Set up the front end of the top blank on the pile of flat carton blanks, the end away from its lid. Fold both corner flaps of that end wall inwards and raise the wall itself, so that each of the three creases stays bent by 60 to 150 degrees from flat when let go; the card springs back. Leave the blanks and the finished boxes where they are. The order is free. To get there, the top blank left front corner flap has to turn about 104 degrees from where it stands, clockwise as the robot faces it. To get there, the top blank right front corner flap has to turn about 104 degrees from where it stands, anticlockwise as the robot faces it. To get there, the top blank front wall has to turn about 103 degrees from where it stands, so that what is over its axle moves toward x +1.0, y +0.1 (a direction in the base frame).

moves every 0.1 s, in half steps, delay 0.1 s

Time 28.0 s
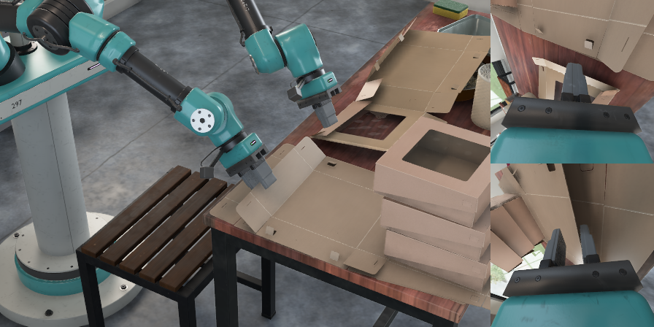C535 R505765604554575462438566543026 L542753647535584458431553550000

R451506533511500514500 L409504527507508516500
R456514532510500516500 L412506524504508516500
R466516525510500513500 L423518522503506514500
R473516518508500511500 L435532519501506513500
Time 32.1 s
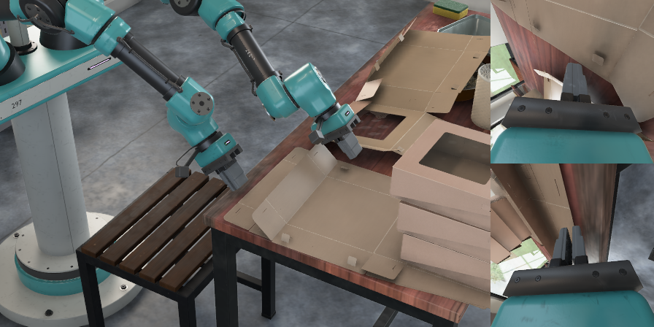C535 R494772613555574461439567543005 L561768636556576468438565544000

R531514475
R520518486
R507518496
R497512503
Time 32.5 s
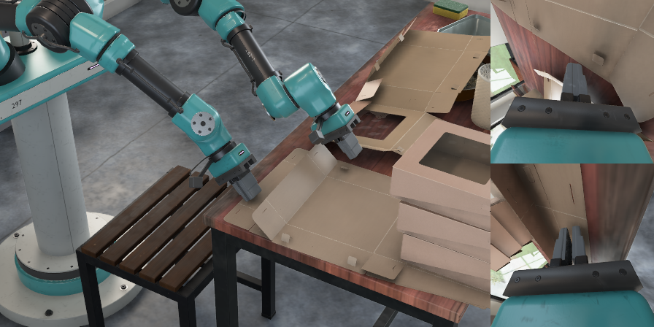C535 R500775608555574462439567543005 L561768636556576468438565544000

R491512506
R483512514
R473512521
R470512524
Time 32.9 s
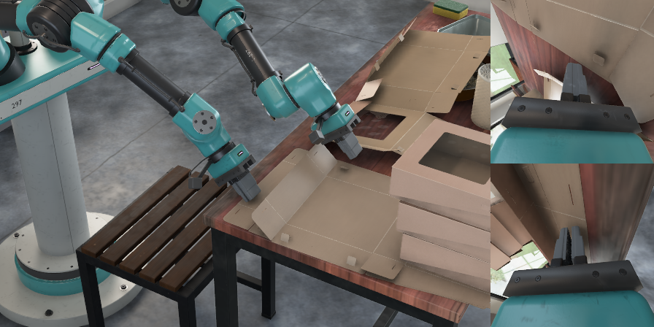C535 R498775609556573461440568543004 L561768636556576468438564544000

R471512525
R476512521
R481510515
R486498511
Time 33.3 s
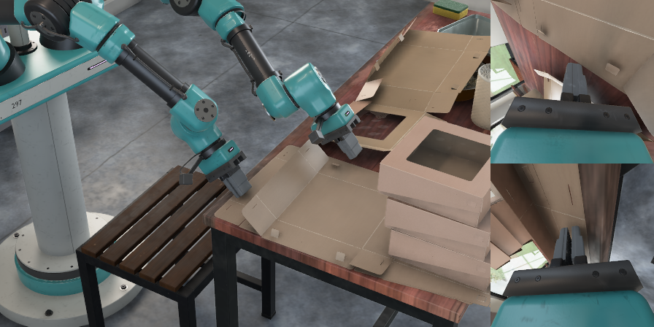C535 R494775612556573461440568542004 L561768636556576468438564544000

R490484507501500504532
R499468496
R506456486501496501500
R513456479501494501500
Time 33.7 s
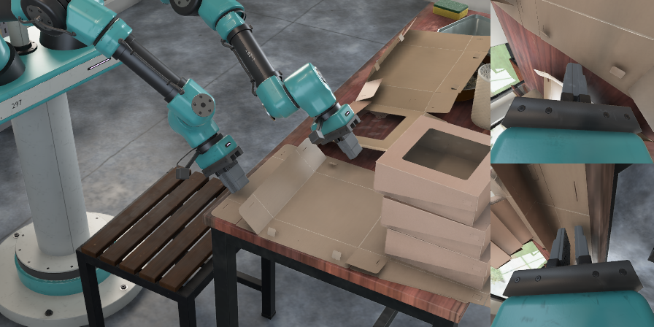C535 R493770612554574461439567543020 L561768636556576468438564544000

R519460473500494500500
R524472476499494499500
R526486481
R516498490499498499500
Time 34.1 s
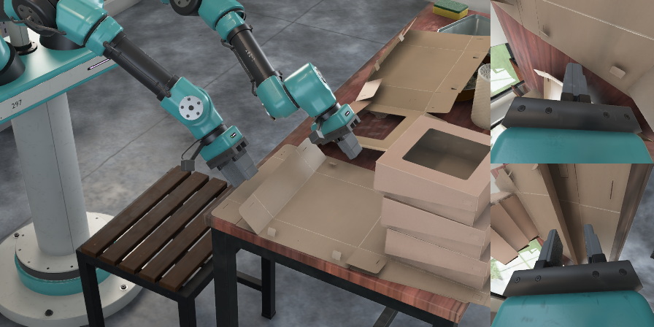C535 R497763608556575464437566540036 L561768636556576468438564544000

R504500496
hold
hold
R506506494
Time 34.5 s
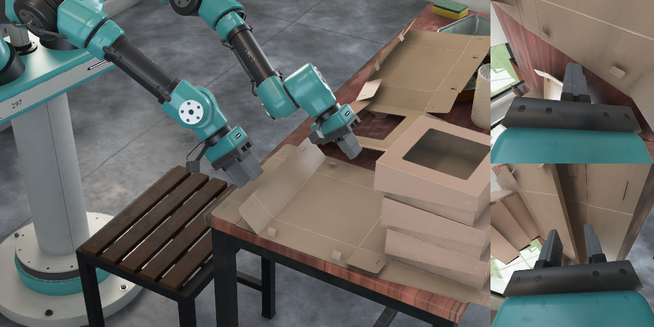C535 R499763607556574464437567539036 L561768636556576468438564544000

R514512489500498500500
R521520485
R524524485500500500484
R524526485
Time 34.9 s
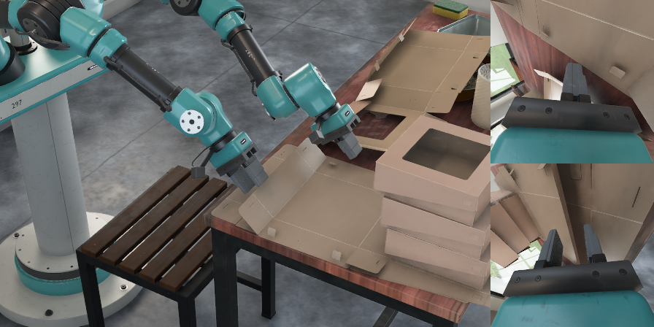C535 R503767604557574465437567539032 L561768636556576468438564544000

R521522488500500500475
R516516490
R509512494
R501506499
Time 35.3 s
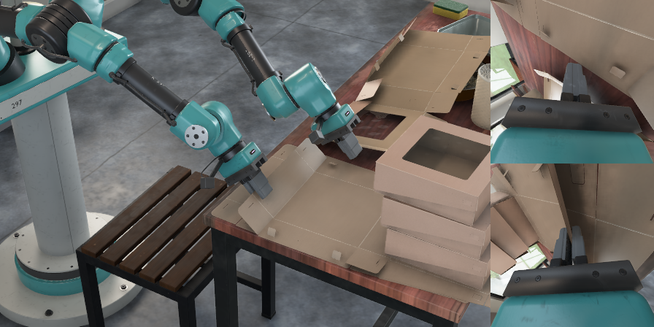C535 R506770602557575465437567539004 L561768636556576468438564544000

R494506506
R483502514500502500500
R471502522500504500500
R464500529501504499500
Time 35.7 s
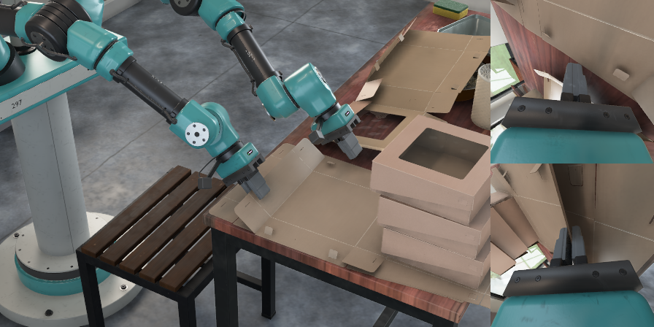C535 R503771604556574463438567540005 L561768636556576468438564544000

R459500535503504500500
R457502536501504501500
R460502533501504501500
R470502526501504501500
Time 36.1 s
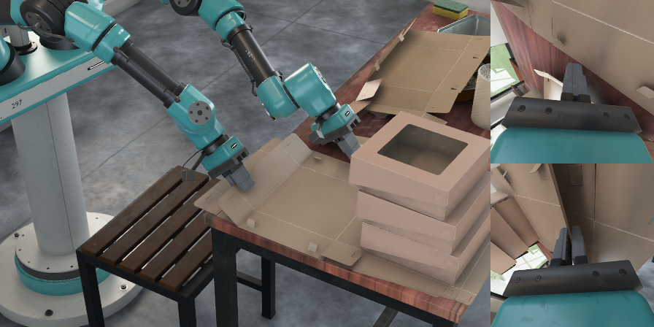C535 R494771611555574462439568542005 L561768636556576468438564544000

R480500517
R489502508
hold
hold
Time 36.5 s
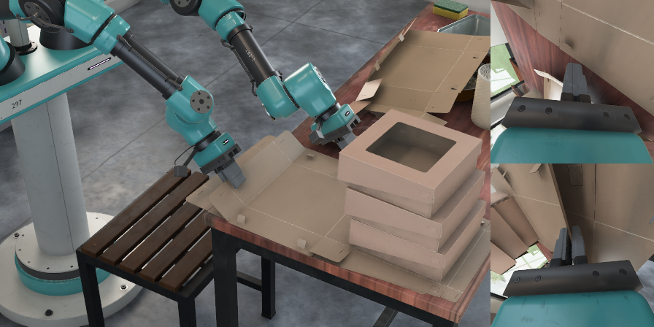C535 R491771613555574461439567542005 L561768636556576468438564544000

hold
L490494507506506500500
L479488512513512502500
L470480518516518502500
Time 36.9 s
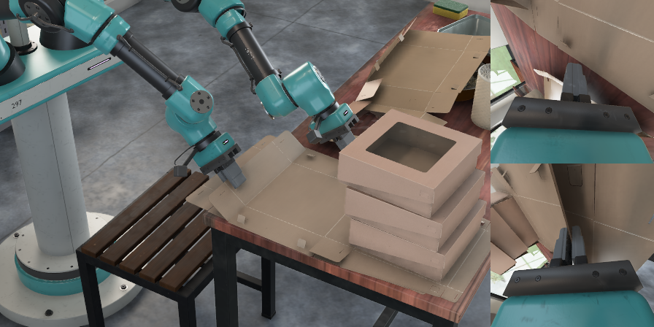C535 R491771613555574461439567542005 L559767638555578469440562550000

L462478524517524503500
L452470530520528503500
L443472533524530502500
L433476534525536500500
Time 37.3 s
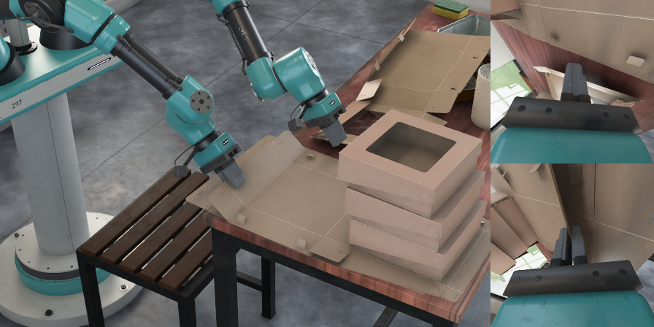C535 R491771613555574461439567542005 L549761644548583471451553569000

L423482533525540500500
L418490530524542502500
L410498531527544502500
L409504530525546500500
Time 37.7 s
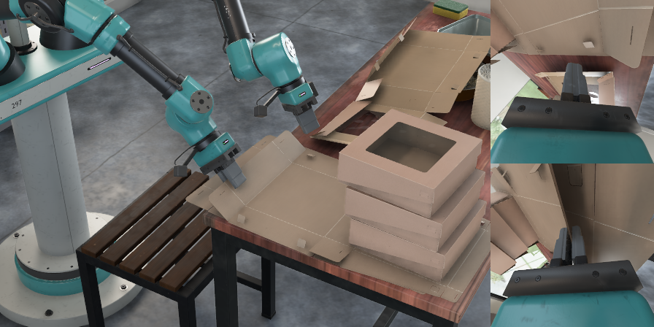C535 R491771613555574461439567542005 L531759651539588474476537590000

L406504527524546502500
L406508527524546502500
L408512523523548500500
L412524516520548500500
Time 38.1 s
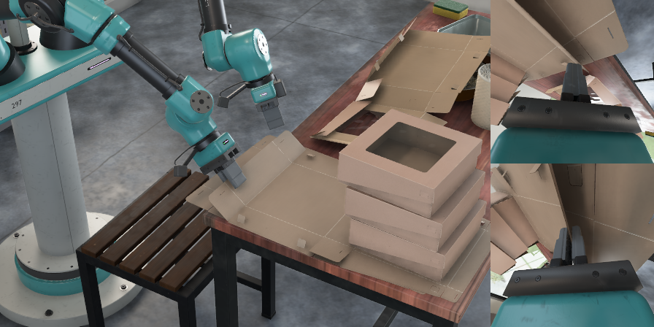C535 R491771613555574461439567542005 L513760656531592477506523597000

L416534509518546502500
L424542502518542502500
L432546499516540502500
L449548497513534502500
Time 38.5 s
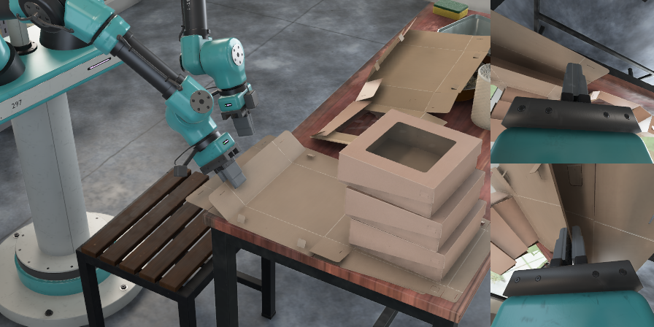C535 R491771613555574461439567542005 L494769657523595480541509591000

L460548494510530502500
L482546493507522499500
L500540492504516499500
L510526490503508500500
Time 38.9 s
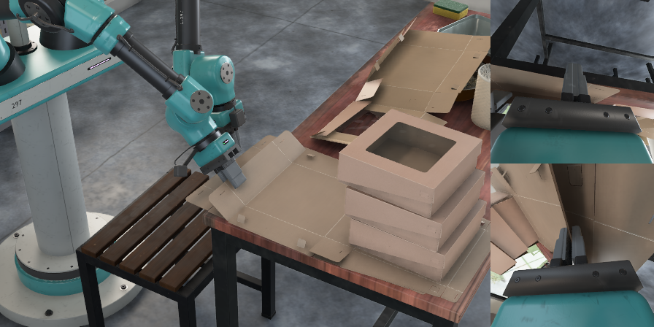C535 R491771613555574461439567542005 L489778656520596482557504582000

L511510489
L514502486
L516500485
L517498483
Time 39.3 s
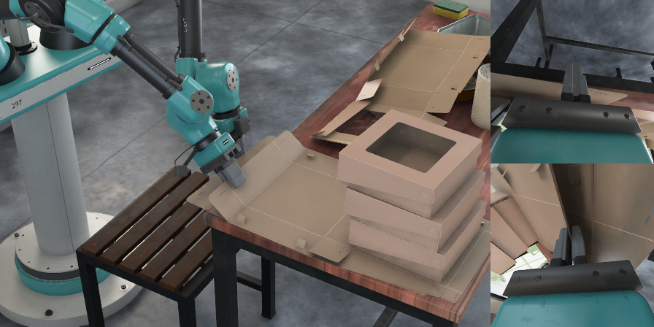C535 R491771613555574461440567543005 L492780653519597483558503581000

L514498486
R499500501 L507500490
hold
hold
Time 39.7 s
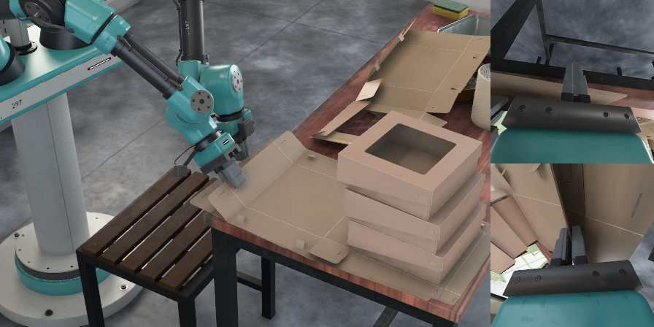C535 R491771613555574461440567543005 L494780652519597483558503581000

hold
R497502503 L506498494500502500500
R494502506 L510498490500504500500
R493502507 L516498485
R491500508 L519498482
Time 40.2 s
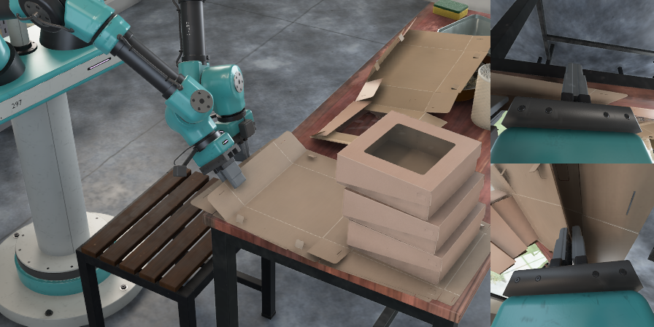C535 R491771614555574461440567543005 L495780650519597483559503580000

R490500507 L517500483
R491500506 L511500489
R496502504 L501494499500500500500
L494486511
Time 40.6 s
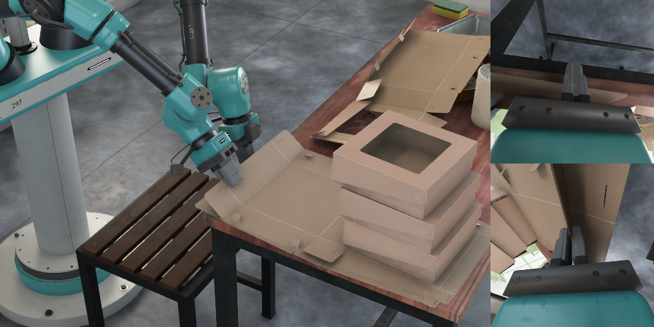C535 R489771615555574461440567543005 L498780648519597483559503580000

L498474518
L507462518497498500500
L515450519494486500500
L522444517493474501500
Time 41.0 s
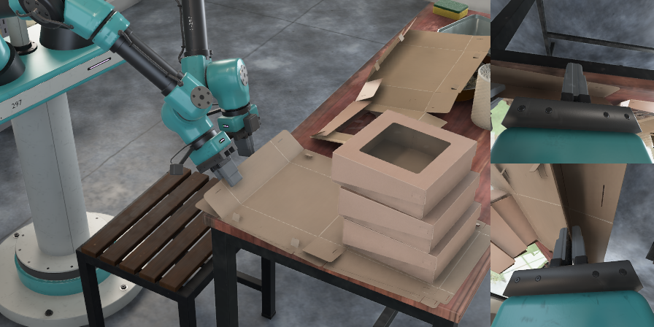C535 R489771615555574461440567543005 L498773651519596482558504581000

L534444515489466503500
L545446512484462501500
L561458502483456500500
L572474491483454500500
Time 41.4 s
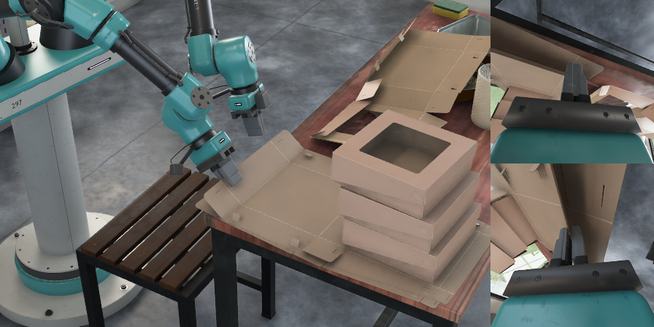C535 R489771615555574461440567543005 L505762654523595479538511592000

L581490485482452501500
L586494483479450501500
L589496480476450501500
L587496480475452500500
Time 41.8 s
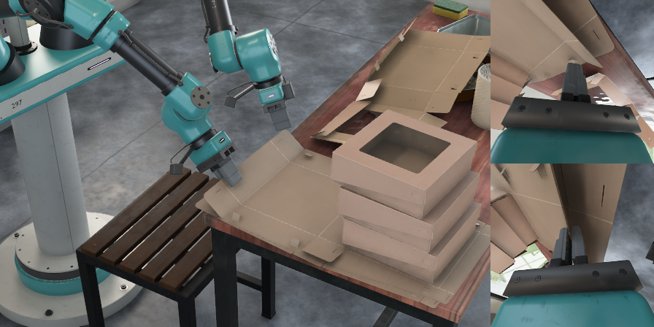C535 R489771615555574461440567543005 L525758651531592475498527596000

L585500478476454498500
L582506476475454500500
L574516473475456500500
L565522467476460498500
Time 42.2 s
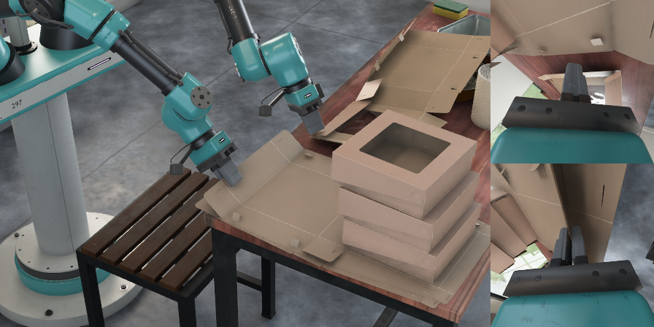C535 R489771615555574461440567543005 L543759646541587471465544583000

L558528465476464498500
L551528467476468498500
L544526471477472497500
L539524474480476497500
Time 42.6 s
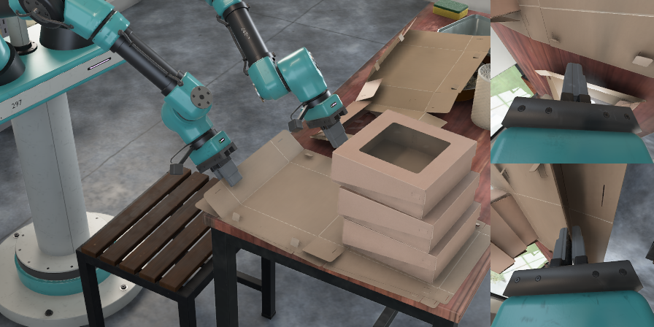C535 R489771615555574461440567543005 L554764640548582469447555564000

L530518479483480497500
L523514483487486498500
L513508490493492498500
hold
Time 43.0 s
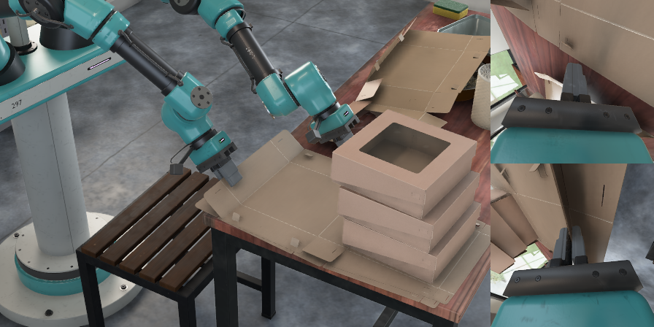C535 R489771615555574461440567543005 L561768636554577467439563548000

hold
hold
R494498503501502501521 L507512502
R494492506501504501500 L511526503500498500500
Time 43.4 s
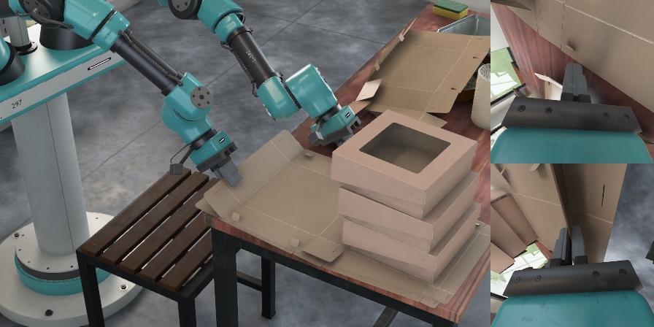C535 R489771615555574461440567543006 L561769635555576467439564546000

R501484504 L513532504500496500500
R508480503 L511524503
R508476500 L506520500
R507476496 L500516500
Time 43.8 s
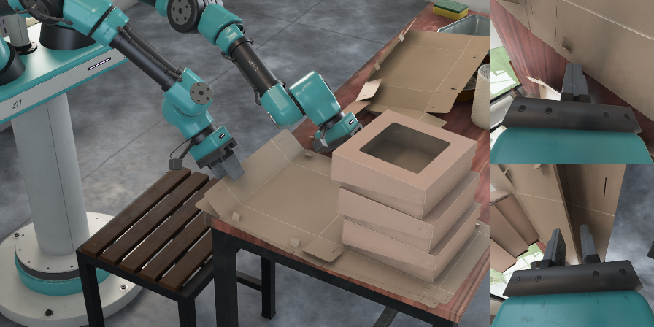C535 R490767616553575460440567544026 L564775636556576468438564545000

R510476490 L500510500
R513478487
R519482485
R524484482499500499500
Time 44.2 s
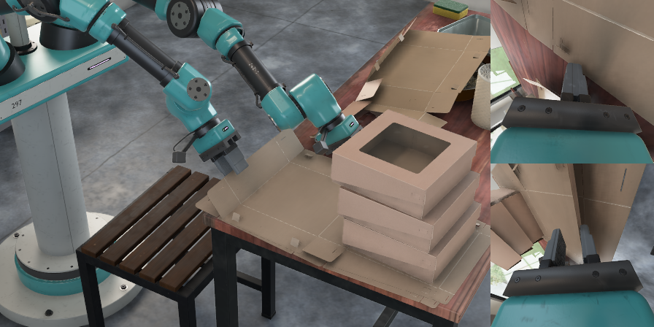C535 R492762614553575460440566544026 L564775636556576467438564545000

R527490479
R527494479
R524498482
R521500485
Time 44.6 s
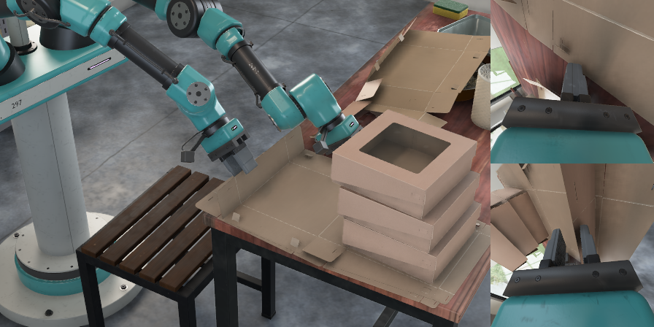C535 R498760610554575460440567544026 L564775636556576467438564545000

R513500490
hold
hold
R501502499
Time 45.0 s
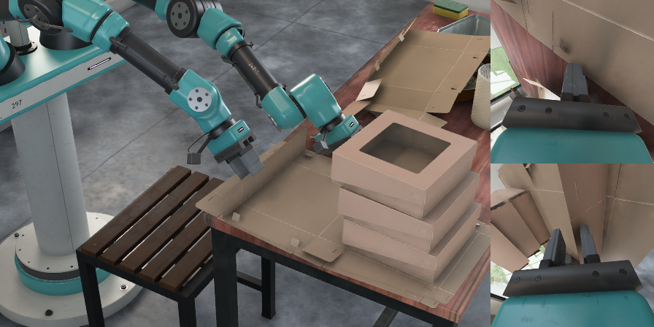C535 R500760608554574460440567544026 L564775636556576467438564545000

R503502497
R509504492
R517508486
R520512483
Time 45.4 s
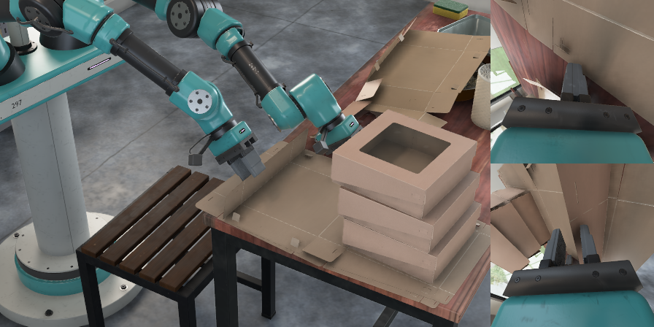C535 R502761607554574460440567544026 L564775636556576467438565545000

R519512485
R514512489
R509508494
R497504503
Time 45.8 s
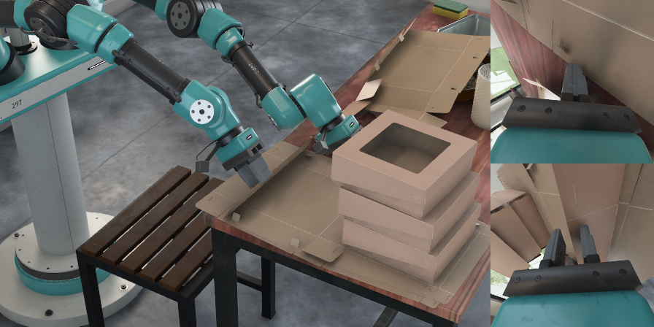C535 R505763605554574461440567544026 L564775636556576467438565545000

R486500514
R476500521
R469504525501500501500
R466508525504500507500
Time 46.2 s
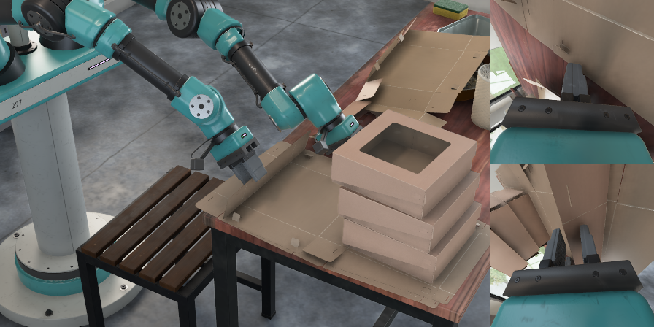C535 R500763608554575461440567544026 L564775636556576467438565545000

R470512524508500511500
R481510512
hold
hold
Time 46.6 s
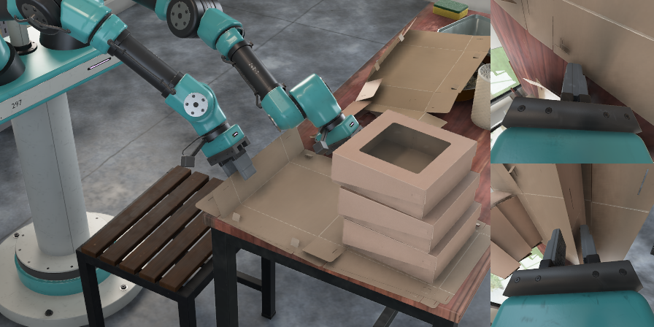C535 R495765612550579463437562547026 L564775636556576467438565545000

R500500500
hold
R494502506504500504500
R481506518510500513500
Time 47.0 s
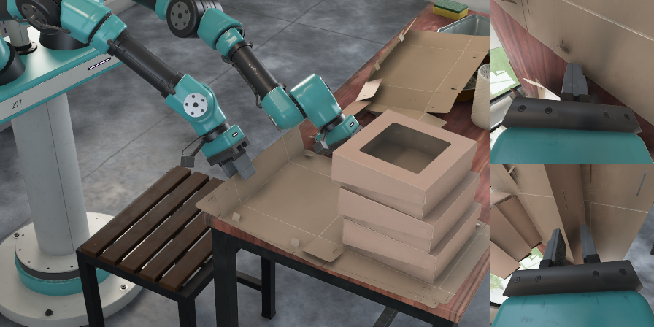C535 R495765612549580464436560547026 L564775636556576467438565545000

R470510526511500517500
R470512524510500513500
R476514518 L499502501
R484514513503500503500 L494490503501502504500
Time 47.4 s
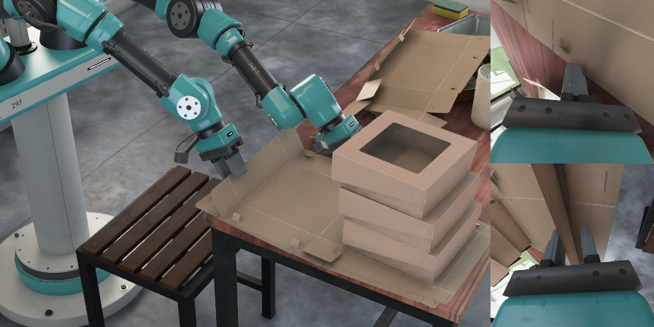C535 R489768617542586470431551551026 L564775636556576467438564545000

R490510510 L490472507500504506500
R493508507500500503500 L489452508498504507500
R496506504 L481442512497506511500
L464440518500508514500
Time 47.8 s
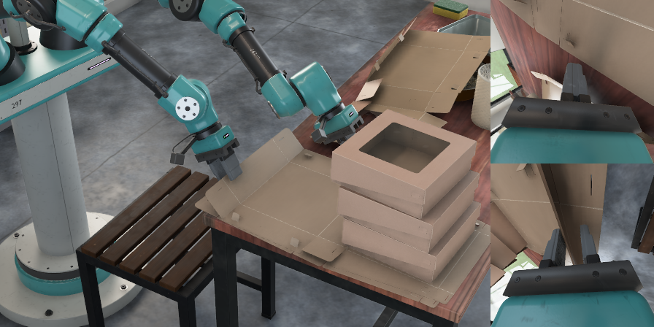C535 R487769619540587470430550551026 L561767638550579465436561547000

L449446528503508517500
L429468533504510521500
L415490536504510524500
L405498540505510526500
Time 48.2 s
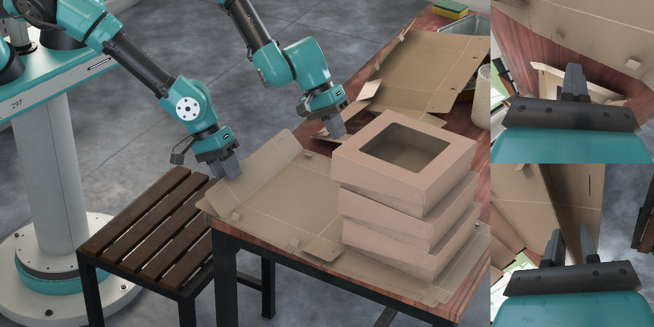C535 R487770619540587470430550551026 L549759643538585463432552551000

L403500541507510524500
L403500541507508524500
L403502538507508524500
L405502537507506521500
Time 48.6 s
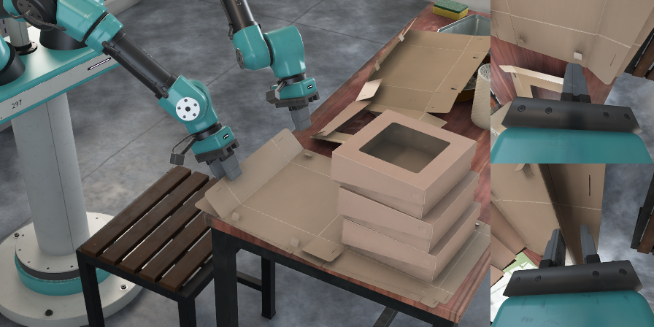C535 R487770619540587470430550551026 L529759652520591465428538558000

L412508536505506520500
L427522529505504520500
L449538516505502517500
L479552501501498513500
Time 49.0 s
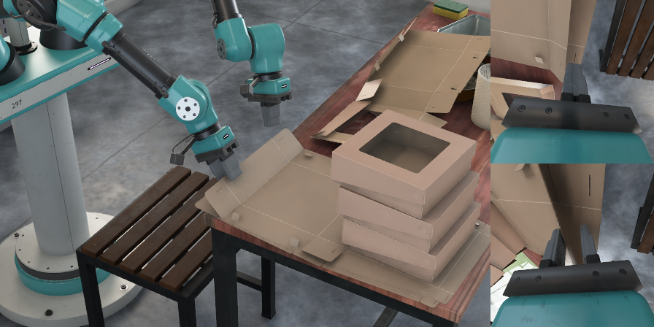C535 R487769619540587470430550551026 L510763659505595468425524562000

L504554493498494510500
L513546490498494507500
L510530493499496504500
L506516497
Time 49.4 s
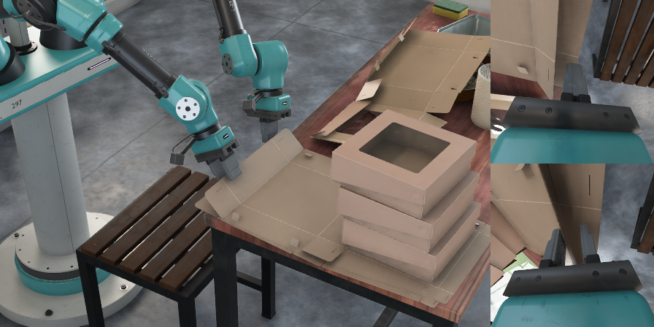C535 R487769619540587470430550551026 L512773657501595467422521559000

hold
hold
L507492504
L518486510
L538478525
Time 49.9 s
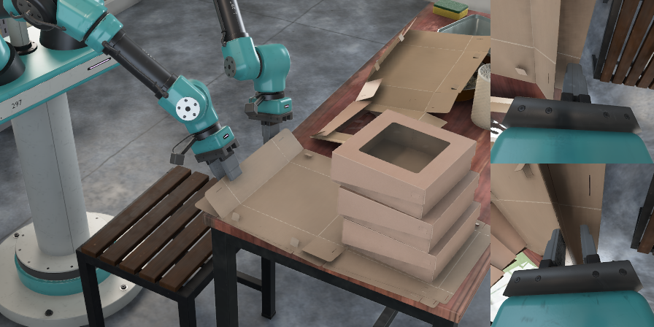C535 R487769619540587470430550551026 L512773658501594467422521558000

L552474533
L545468515
L526468486
L508468465
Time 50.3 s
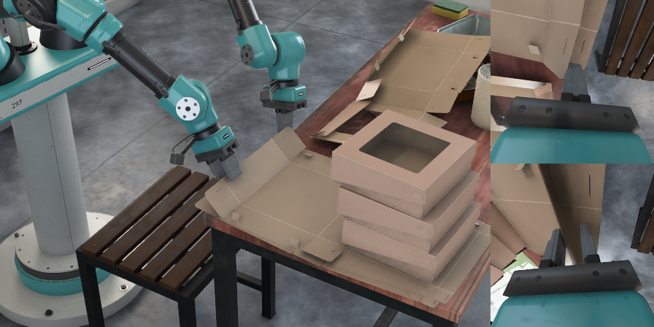C535 R487769619540587470430550551026 L522766662501594467421521558000

L499472459
R500500500 L492478457
L486486460
L482492464
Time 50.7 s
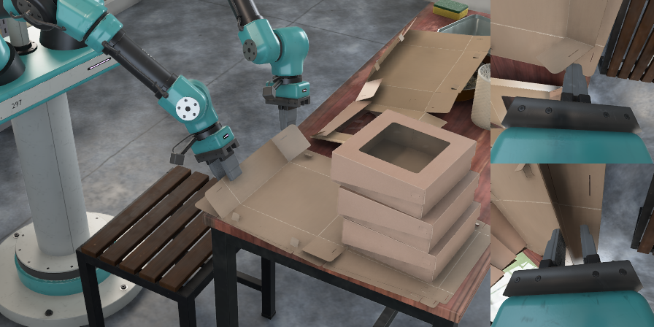C535 R487769618540587470430550551026 L522761654501595467421521558000

L481498471
L483502480
L486504486
L493502493
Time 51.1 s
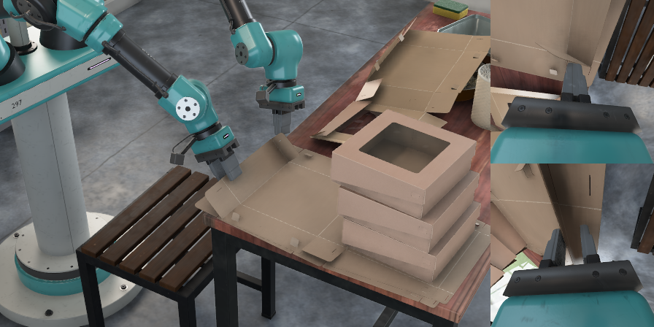C535 R487769619540587470430550551026 L518760647501595467422521558000

hold
L500500500
hold
hold
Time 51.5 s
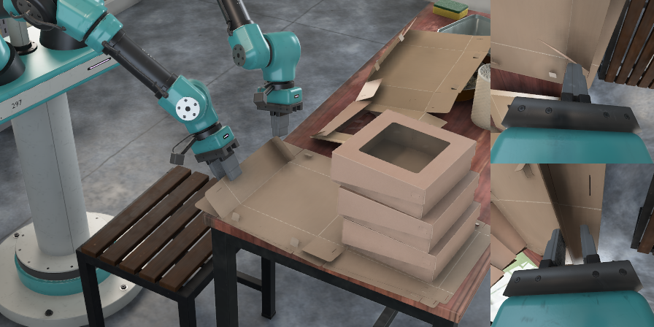C535 R487769619540587470430550551026 L517760647501594467422521558000

L496502496
L492504494
L500500503
L510496516
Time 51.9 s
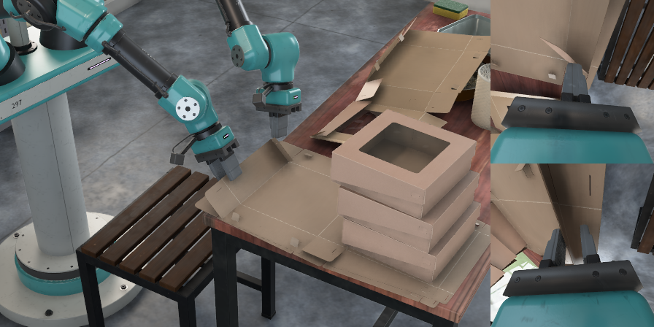C535 R487769618540587470430550551026 L516761646501594467422521558000

L519494526
L525496529
L522502529
L514504526
